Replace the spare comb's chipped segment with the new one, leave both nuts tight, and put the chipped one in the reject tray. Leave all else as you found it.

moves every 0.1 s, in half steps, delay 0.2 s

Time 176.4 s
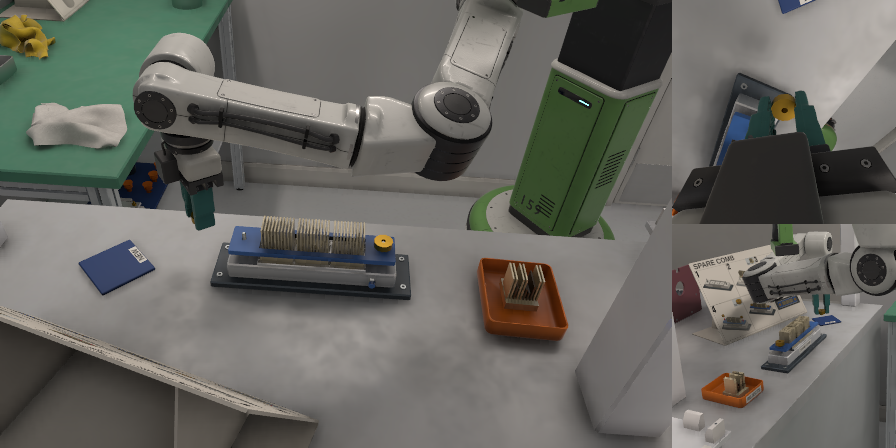C539 R456625407499600499431500572025e537579397

R550464484500406500500e550464482
R547476487500414500500e544476487
R539488488503426500500e539488491
R526508491503446500500e529492494
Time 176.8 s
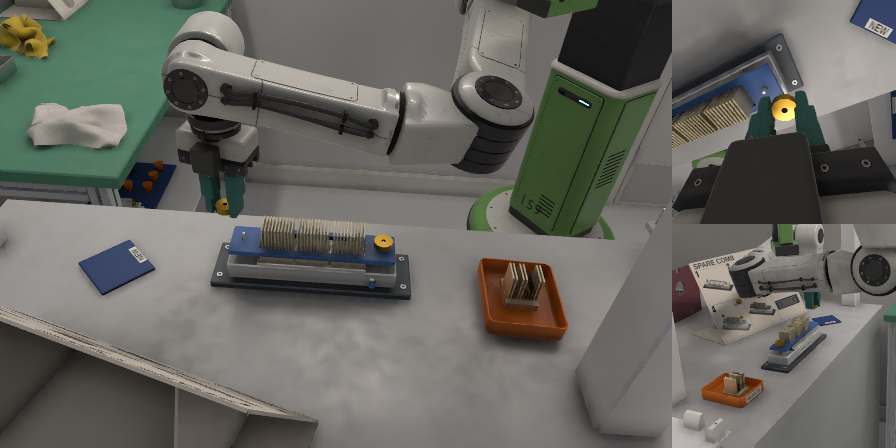C539 R468618403500600500400500508025e547572393

R515528496500470500500e520494496
R507538499499488498500
R504534499500496500500
R500520500
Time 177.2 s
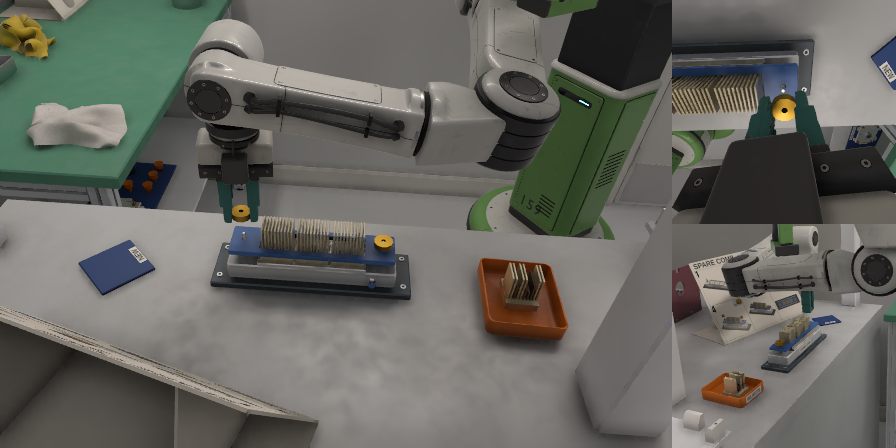C539 R470623402500600500401500488025e552572392

R500508500
hold
hold
hold
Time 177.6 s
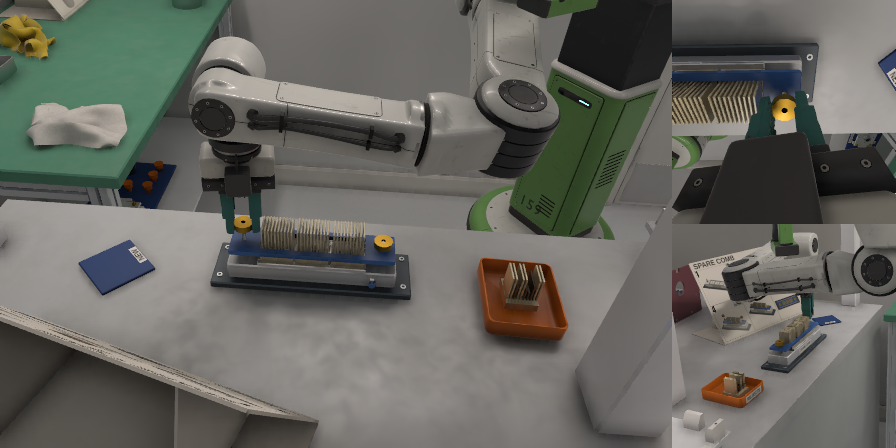C539 R470625402500600500401500487025e552574393

R500502500
R500504500
R500508500
R500512500
R500514500
R500514500
